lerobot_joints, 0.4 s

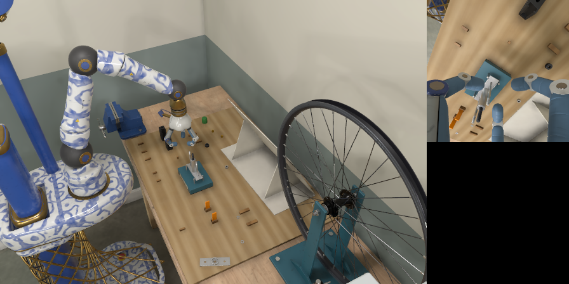R joints -26 16 -32 114 10 53 -16, 451 -14 157, -1 -1 -100, 100 8 -1, 46, tips 0 -31 133, 27 15 133, -27 15 132. Torso joints 581. Base. Camera 127 -1099 1140, 29 69 -66, 90 -42 -4
{"j1.pos": -25.9, "j2.pos": 16.2, "j3.pos": -31.9, "j4.pos": 114.0, "j5.pos": 10.0, "j6.pos": 53.2, "j7.pos": -15.7, "grip.pos": 32, "thumb_x.pos": 0.0, "thumb_y.pos": -30.9, "thumb_z.pos": 133.2, "index_x.pos": 26.5, "index_y.pos": 15.1, "index_z.pos": 132.5, "middle_x.pos": -27.0, "middle_y.pos": 15.4, "middle_z.pos": 132.3, "t1.pos": 581.3, "forward.pos": 0.0, "left.pos": 0.0, "turn_left.pos": 0.0}

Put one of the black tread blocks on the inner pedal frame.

{"j1.pos": -26.8, "j2.pos": 16.2, "j3.pos": -22.0, "j4.pos": 116.8, "j5.pos": 7.7, "j6.pos": 48.7, "j7.pos": -39.9, "grip.pos": 32, "thumb_x.pos": 0.0, "thumb_y.pos": -30.9, "thumb_z.pos": 133.2, "index_x.pos": 26.6, "index_y.pos": 15.2, "index_z.pos": 132.5, "middle_x.pos": -26.4, "middle_y.pos": 14.9, "middle_z.pos": 132.2, "t1.pos": 581.4, "forward.pos": 0.0, "left.pos": 0.1, "turn_left.pos": 0.0}
